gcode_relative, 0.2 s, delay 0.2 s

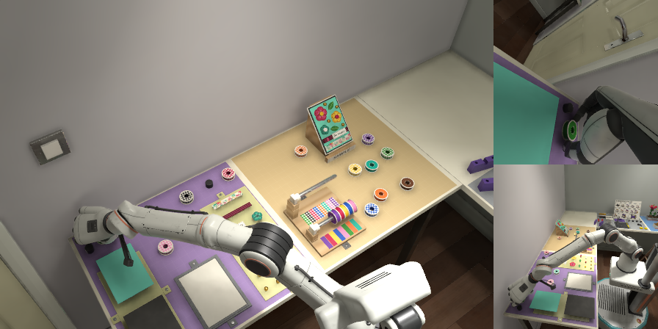R 730 524 825, 47 -17 -87, 35 94 0, 28, tips 21 32 177, 22 102 178, 9 61 105, -14 57 93, -31 56 85. Base. Camera -205 461 2147, 58 -27 -77, -43 -90 0

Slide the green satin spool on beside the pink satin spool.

G91 G1 X0.0 Y0.2 Z-0.4 A0.0 B0.0 C0.0 S23.2
M100 (thumb) -0.1 -2.6 0.0
M100 (index) 0.0 2.0 0.1
